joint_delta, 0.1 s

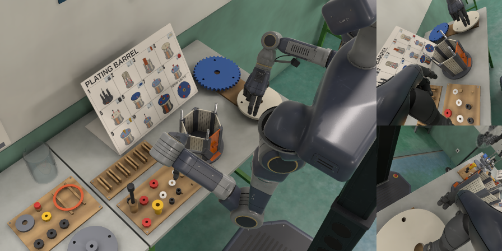R joints 78 38 -89 86 75 -90 -95, 354 -229 66, 0 0 -100, -23 97 0, 84, tips 15 -3 124, 24 96 125, 6 96 125, -10 40 66, -21 39 60. L joints 30 11 -6 115 43 -115 -62, 370 218 198, 0 0 -100, -50 87 0, 72, tips 15 12 123, 15 -105 124, 6 -44 74, -10 -41 66, -21 -39 59. Torso joints 718. Base. Camera -102 819 1331, 37 -50 -78, -79 -61 2

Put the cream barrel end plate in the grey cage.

R496491494473489517474501t500500500i500500500m500500500l500500500 L501488500493493513485475t500483502i500518502m500500500r500500500l500500500 B500500500
